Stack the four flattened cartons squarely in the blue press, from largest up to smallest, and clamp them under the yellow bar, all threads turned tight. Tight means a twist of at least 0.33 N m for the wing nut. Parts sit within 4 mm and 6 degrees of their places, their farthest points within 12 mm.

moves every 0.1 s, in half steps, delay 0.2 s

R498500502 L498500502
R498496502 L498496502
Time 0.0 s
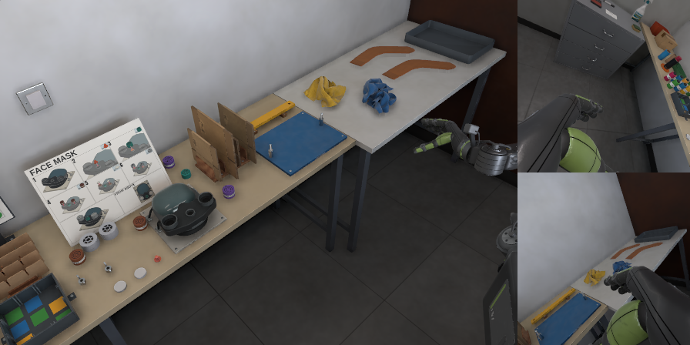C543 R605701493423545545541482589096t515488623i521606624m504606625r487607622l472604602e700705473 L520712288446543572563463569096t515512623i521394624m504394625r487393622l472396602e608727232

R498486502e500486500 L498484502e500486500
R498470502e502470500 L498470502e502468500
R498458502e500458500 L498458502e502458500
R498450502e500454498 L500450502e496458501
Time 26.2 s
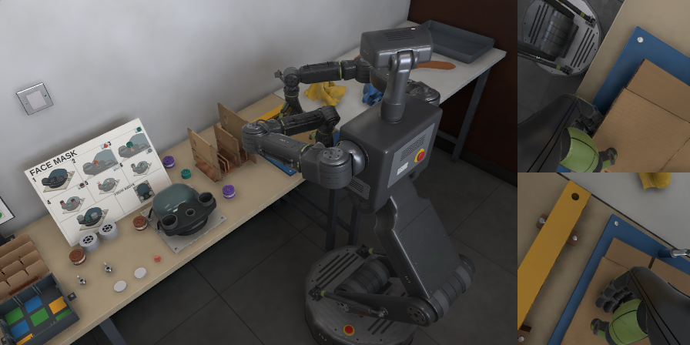C543 R503769610447579468567562540016t515531625i521562626m504562626r488563622l472565609e587708609 L532769576473555579481416552021t515471624i521435625m504436625r487435622l473433609e479714518

R500510498m500502500 L503500497
L506500493i501501500
Rm500505502 L511498488
R499508496500500500500m499507503 L517498479
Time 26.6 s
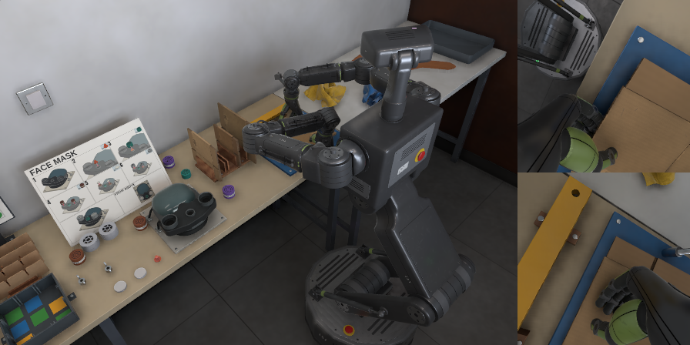C543 R503771610447579468567562541013t515531625i521562626m504558624r488563622l472565609e587709608 L532771575473556579482417553020t515471624i521435625m504437625r487435622l473433609e479715518

R501508494m499508503 L523496472t500502500i500499500m500497500r500498500l500498500
R501508494 L526492467m500496500
R501508494m500509503 L524486466t500503500i499499500m500495501r500497500l500497500
R501498496m500508503 L521476472m500498500
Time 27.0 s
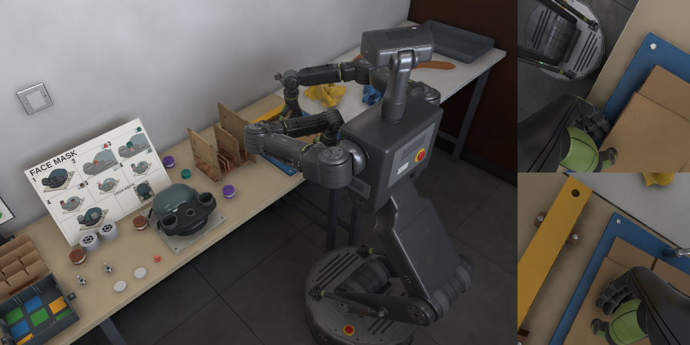C543 R503772610447579468568561541014t515531625i521562626m504559624r488563622l472565609e586709608 L536771571474556579482417553023t515472624i522433626m504435625r487434622l473432609e481715519

R501490496m500508503 L515470479t500501500l500499500
R501480496m500508502 L507466487m500501500
R500474498 L502468490
R500480498m500497499 L501480494
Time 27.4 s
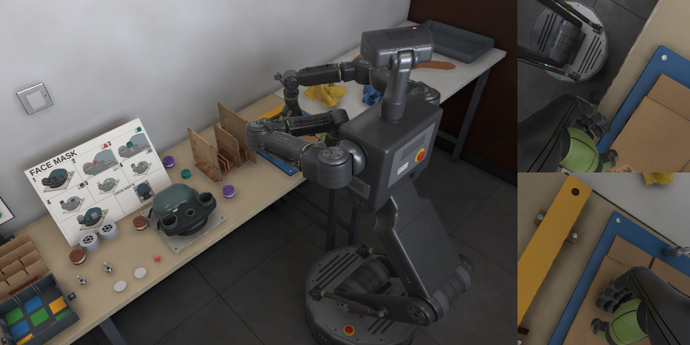C543 R503771609447579468568561541016t515531625i521562626m504564626r488563622l472565609e586709608 L540767566474556579482417553026t515474624i521433626m504432625r487432622l473430609e482714521

Rm500495499 L501492496
Rm500495499
R500496498m500497499
hold
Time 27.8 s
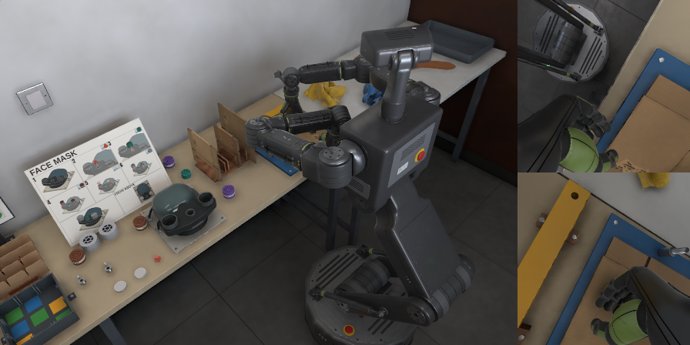C543 R503768609447579468568562540017t515531625i521562626m504565626r488563622l472565609e587708609 L540763565474556579482417553026t515474624i521433626m504433625r487432622l473430609e482712521

hold
hold
R502496500 L500500498
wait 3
R504488499 L497496497500496498500
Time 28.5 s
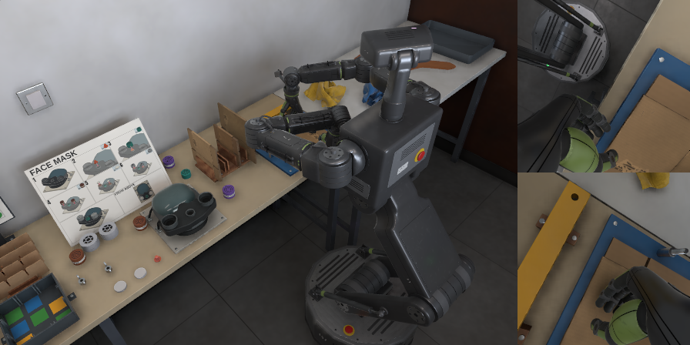C543 R504768610447579468567562541016t515531625i521562626m504562625r488563622l472565609e587708609 L540763565474556579482417553026t515474624i521433626m504433625r487432622l473430609e482712521

R509476504 L492494498499492494500i500499500m500499500
R516458510 L485490501500486490500
R526448514 L481486502501480486500t500501500l500499500
R541442519 L475482503502474482500
R556442525 L470480504502472480500r500499500
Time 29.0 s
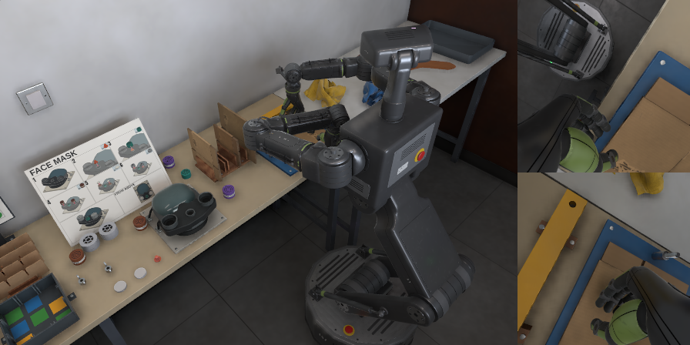C543 R505763611447579468568562540016t515531625i521562626m504562625r488563622l472565609e589706610 L538762565471557577475418552027t515474624i521432626m504432625r487432622l473430609e480712520

R568452526e562474518 L470482504502472480500
R578462528e572474516 L469480503502470480500
R584466529 L465478502502470480500
R586468528 L458476503503470478500
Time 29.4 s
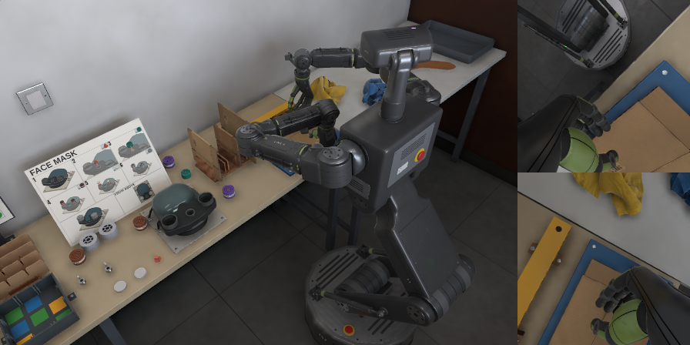C543 R517752617447579469567562540016t515531625i521562626m504562625r488563622l472565609e601700614 L532759566465561571454423543028t515475624i521432626m504432625r487431622l473429609e475713513

R586468528 L449470507503470478500
R583470525 L441466507503470478500
R575472523 L433462507503470478500
R563476520 L428460508502472480500
